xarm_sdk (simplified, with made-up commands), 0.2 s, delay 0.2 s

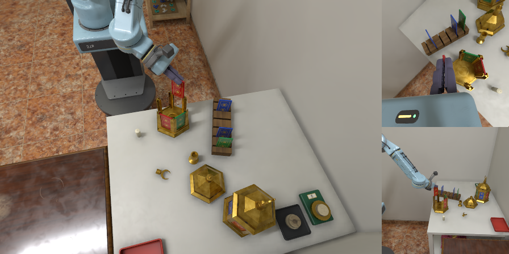R 595 271 198, 51 65 -56, 79 -62 1, 2. Camera 1030 180 707, -45 15 -88, 24 97 5
arm.set_servo_cartesian([594.7, 270.7, 198.2, 179.5, -56.0, 52.4])
arm.set_gripper_position(28)

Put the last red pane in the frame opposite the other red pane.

arm.set_servo_cartesian([594.7, 270.7, 193.1, 179.5, -56.0, 52.4])
arm.set_gripper_position(0)
